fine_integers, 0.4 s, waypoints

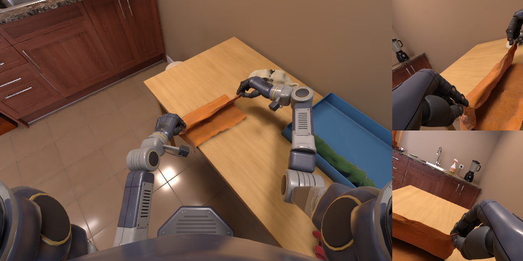R 613 -193 949, 24 51 -82, 73 46 50, 0, tips 14 48 121, 19 56 125, 3 54 125, -13 49 122, -27 51 109. L 446 56 949, 39 -32 -86, -91 4 -42, 0, tips 16 -48 123, 25 -52 126, 4 -44 124, -12 -46 122, -28 -49 110. Base. Head 0 60. Camera 100 -1 1523, 50 0 -87, 0 -100 0
61258,-19281,94912,-13284,-26734,-9278,0,1370,4782,12145,1941,5551,12549,339,5428,12506,-1278,4897,12199,-2746,5111,10934,44625,5598,94894,-19745,22060,-7927,0,1607,-4825,12261,2545,-5202,12627,384,-4405,12384,-1231,-4647,12175,-2793,-4919,10956,0,0,0,0,10449

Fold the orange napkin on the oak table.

58421,-21060,91903,-13011,-27043,-8889,0,1829,6611,11217,2011,4011,11941,498,4664,12172,-1279,4939,12200,-2754,5152,10935,42030,3896,91665,-19959,21683,-7607,0,1817,-7150,11006,1901,-3433,11856,466,-3912,12066,-1232,-4653,12180,-2785,-4916,10957,8,3,1,-6,10446
